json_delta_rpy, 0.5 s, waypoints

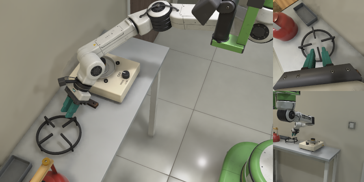R 926 404 121, 31 55 -77, 87 -49 0, 24. Base. Camera 402 950 1109, 24 -59 -77, -92 -39 1

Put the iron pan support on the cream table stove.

{"arm": {"position": {"x": 5.4, "y": 19.4, "z": -12.9}, "rotation": {"roll": 0.3, "pitch": -0.4, "yaw": 5.8}}, "base": {"forward": 0.1, "left": 0.0, "turn_left": 0.0}}
